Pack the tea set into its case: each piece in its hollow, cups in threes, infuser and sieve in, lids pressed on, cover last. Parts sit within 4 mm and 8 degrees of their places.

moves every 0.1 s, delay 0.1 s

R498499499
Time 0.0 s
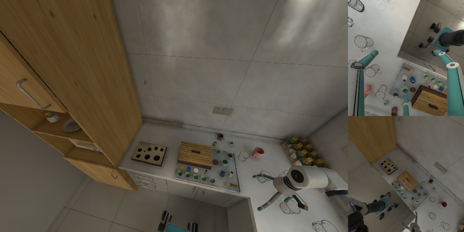C544 R631696290500600500405500531175t500404700i583548700m417548700e637627202 E518544

R498505500t500506500i495497500m505497500
R498516500t500512500i490494500m510494500
R499524500t500512500i490494500m510494500
R499528499t500511500i491495500m509495500
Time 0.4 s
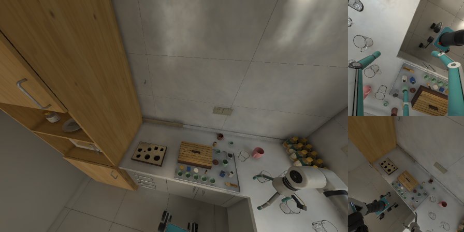C544 R631700290500600500405500531156t500416700i573542700m427542700e638628202 E518544

R499522499t500511500i490495500m510495500
Rt500511500i491495500m509495500
Rt500511500i491495500m509495500
R498501500t500511500i491494500m509494500
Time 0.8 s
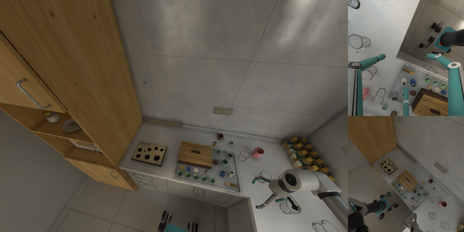C544 R631706290500600500405500531129t500430700i562536700m438536700e638631202 E518544

Rt500511500i491494500m509494500
Rt500511500i490494500m510494500
Rt500511500i490495500m510495500
Rt500511500i490495500m510495500
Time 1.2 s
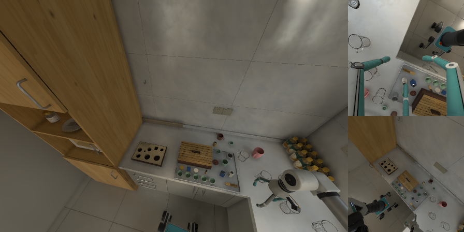C544 R631706290500600500405500531100t500445700i549528700m451528700e638631202 E518544

R498498499t500512500i490494500m510494500
R497497499t500502500i498499500m502499500
Rt500513498i484490498m516490498
Rt500502500i498499500m502499500
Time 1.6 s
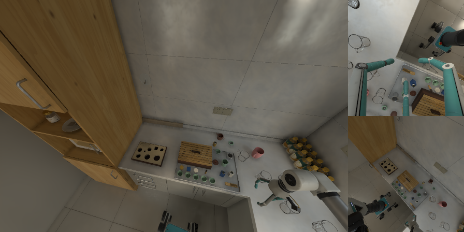C544 R630706290500600500405500531077t500456699i539523699m461523699e638631202 E518544

Rt500510499i488493499m512493499
Rt500496501i504502501m496502501
Ri503502500m497502500
hold
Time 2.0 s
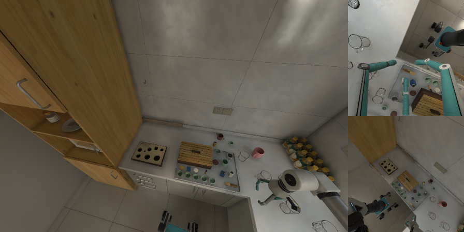C544 R630706290500600500405500531070t500458700i536520700m464520700e638631202 E518544

hold
B500500501
B500499505
B501497514
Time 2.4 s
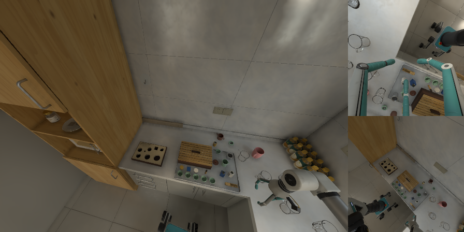C544 R630706290500600500405500531074t500457700i538522699m462522699e638631202 E518544

B501496524
B502494533
B503492542
B503491551
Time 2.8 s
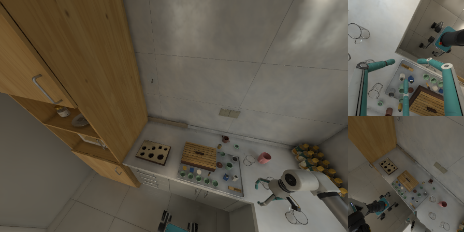C544 R631706290500600500405500531074t500457700i538522699m462522699e639631202 E518544

B503490558
B504489564
B505487570
B505487576
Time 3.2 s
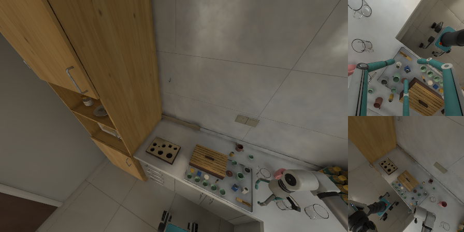C544 R631706290500600500405500531074t500457700i538522699m462522699e639631202 E518544

B505486579
B505486581
B506485583
B506485584
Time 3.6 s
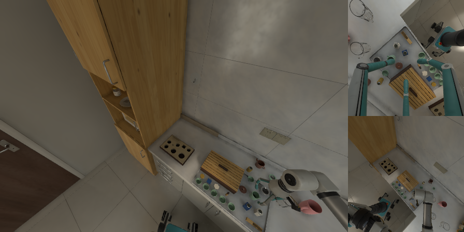C544 R630706290500600500405500531074t500457700i538522699m462522699e638631202 E518544

B505485582
B505486580
B505487577
B505488573
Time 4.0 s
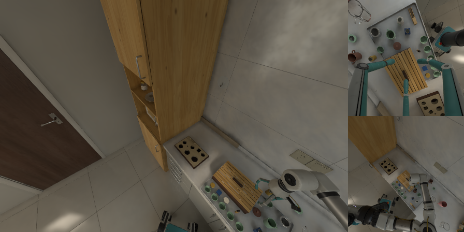C544 R630706290500600500405500531074t500457700i538522699m462522699e638631202 E518544

B504488567
B504489560
B503490553
B503492546
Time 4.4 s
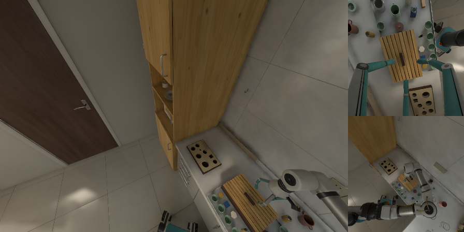C544 R630706290500600500405500531074t500457700i538522699m462522699e638631202 E518544

B502494537
B501495527
B501497518
B501498509
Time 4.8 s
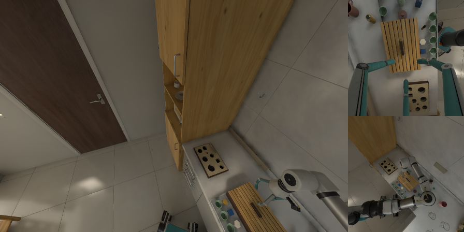C544 R630706290500600500405500531074t500457700i538522699m462522699e638631202 E518544

hold
hold
hold
hold
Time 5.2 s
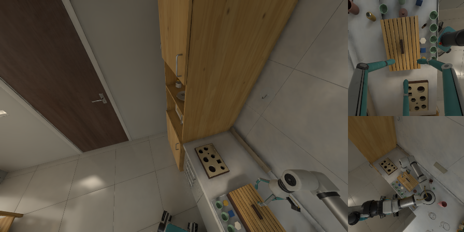C544 R630706290500600500405500531074t500457700i538522699m462522699e638631202 E518544

hold
E495501
E477505
E447512
E413520
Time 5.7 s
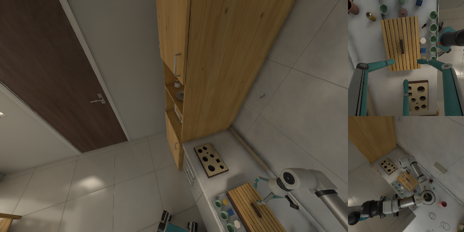C545 R627705296500600500403500526074t500457700i538522699m462522699e639631208 E515545

E383527
E363532
E354534
E359533
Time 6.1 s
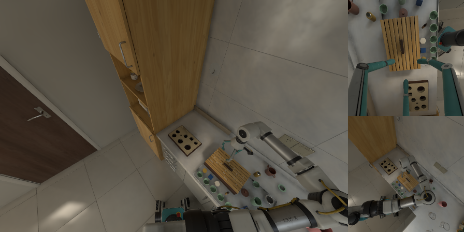C552 R581703349500600500402500478074t500457700i538522699m462522699e633628277 E487551

E376529
E405522
E441514
hold
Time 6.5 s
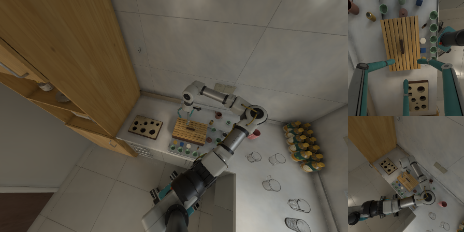C559 R512701374500600500426500433074t500457700i538522699m462522699e593626337 E458558

hold
hold
hold
hold
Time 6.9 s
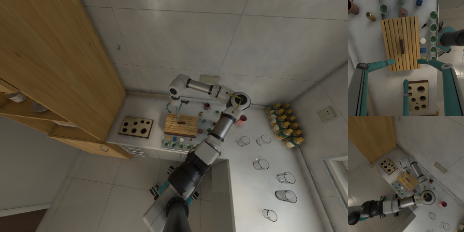C559 R503700375500600500430500428074t500457700i538522699m462522699e586626343 E454559

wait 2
R500499499
R502498501
R504497504501500500500
R507496508501501500500e506506498
R510496512502501500500e508505496
R514496516502501500500e508507496
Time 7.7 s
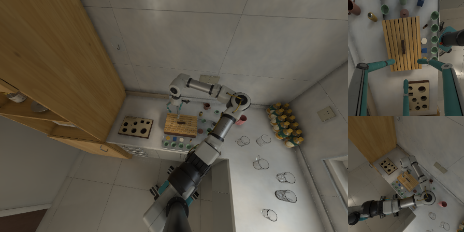C559 R505700378500600501430500429074t500457700i538522699m462522699e587626342 E454559

R517495520503501501500e510507494
R520495523503502501500e511509494
R524494525e512509493
R527495527503502500500
